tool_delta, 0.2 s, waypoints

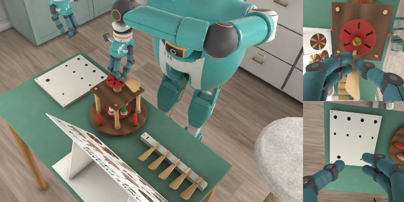R -302 733 997, 0 100 -1, 82 0 -57, 28, tips 0 -23 145, 12 22 146, -12 22 147. L -70 738 771, -4 99 -11, 68 11 72, 1, tips 0 10 145, 12 -8 146, -12 -8 147. Base. Camera 976, 3 75 66, 100 -4 0

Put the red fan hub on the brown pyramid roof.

R501500500500500500501t500500500i500500500m500500500 L502501505500501502499t500490496i500508497m500510495 B500500500
